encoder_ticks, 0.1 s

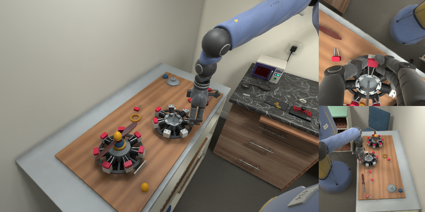R joints 124 47 -125 134 -68 10 39, 560 -246 95, 1 1 -100, -69 73 0, 18, tips 0 -22 176, 15 16 177, -15 22 178. Torso joints 637. Base. Camera 249 268 672, 54 -51 -66, -66 -75 4
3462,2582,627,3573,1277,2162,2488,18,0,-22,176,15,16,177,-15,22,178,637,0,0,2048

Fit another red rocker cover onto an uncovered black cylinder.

3461,2582,627,3573,1276,2162,2488,4,0,-20,175,15,14,176,-15,19,177,636,0,0,2048
